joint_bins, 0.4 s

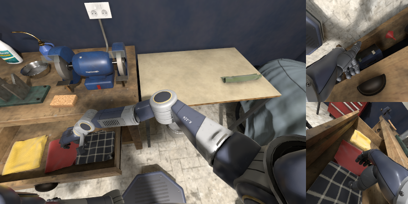R joints -31 69 -94 46 93 -30 -22, 349 342 782, -1 13 -99, -1 99 13, 64, tips 15 7 124, 21 86 125, 4 86 125, -12 87 122, -28 89 109. L joints 79 -12 35 86 56 -98 67, 157 435 714, 100 9 1, -1 0 100, 0, tips 64 -96 80, 20 -33 103, 5 -36 101, -8 -31 95, -22 -29 72. Torso joints 547. Base. Head -8 53. Camera 105 -9 1400, 59 -8 -80, -14 -99 0

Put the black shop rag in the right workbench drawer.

130 124 124 128 135 138 120 169 128 128 128 128 128 128 128 128 128 128 128 128 128 128 128 128 128 128 127 128 129 127 0 128 128 128 128 128 128 128 128 128 128 128 128 128 128 128 129 128 128 128 128 128
